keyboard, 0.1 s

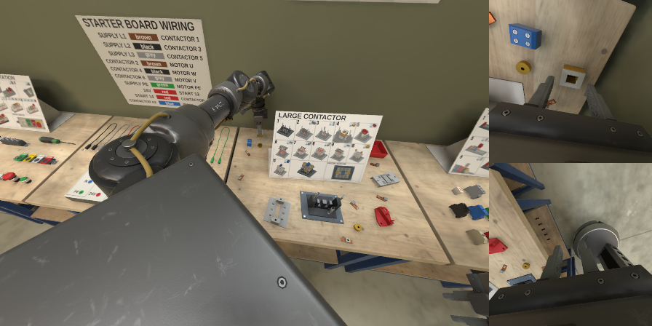R 488 501 -27, 0 100 0, -26 0 -97, 30. L 89 602 730, 15 99 -2, 10 0 100, 58. Base. Head 51 51. Camera 652, 0 78 62, 100 0 0

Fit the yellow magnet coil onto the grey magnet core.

L> f8
